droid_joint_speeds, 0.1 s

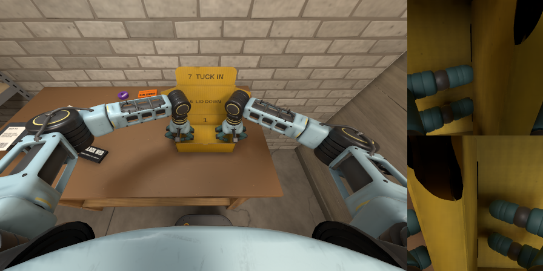R joints 63 32 -76 93 66 -92 -31, 475 -124 865, 1 -4 -100, 1 100 -4, 26, tips 19 -23 108, 19 19 107, -19 20 107, -19 -23 108. L joints 75 28 -92 89 74 -87 -28, 478 108 865, 1 11 -99, 1 99 11, 7, tips 19 15 107, 19 -8 106, -19 -8 106, -19 15 106. Torso joints 712. Base. Head 0 55. Camera 120 0 1401, 57 0 -82, 0 -100 0

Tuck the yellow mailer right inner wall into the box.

[0.00, 0.00, 0.00, 0.00, 0.00, 0.00, -0.01, 0.74, 0.000, 0.000, 0.000, 0.000, 0.004, 0.012, 0.000, 0.000, 0.000, 0.000, 0.000, 0.000, 0.00, -0.01, 0.00, -0.01, 0.00, 0.00, 0.00, 0.74, 0.000, 0.035, 0.006, 0.000, -0.068, 0.010, 0.000, -0.068, 0.010, 0.000, 0.040, 0.011, 0.000, 0.000, 0.000, 0.00, 0.00, 0.00]
